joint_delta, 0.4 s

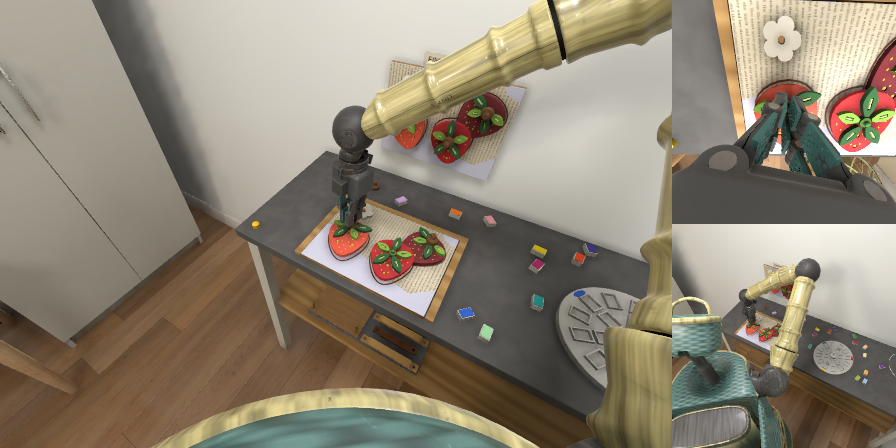R joints 129 29 40 114 114 55 -63, 667 -124 79, 0 -1 -100, -82 -57 1, 6. Torso joints 563. Base. Head -8 46. Camera 130 -12 613, 69 -10 -72, -14 -99 0

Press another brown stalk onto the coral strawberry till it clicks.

R490497496498491491504494 B500500500
